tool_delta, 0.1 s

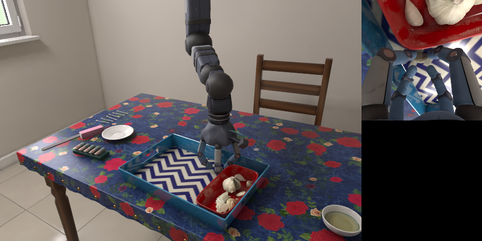R 91 484 703, 0 100 0, -99 0 16, 32, tips 0 -24 146, 24 0 146, 0 24 146, -24 0 146. Base. Camera 1263, -2 42 91, 100 5 0

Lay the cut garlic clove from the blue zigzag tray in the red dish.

R500500506500500500499t500500500i500500500m500500500r501500500
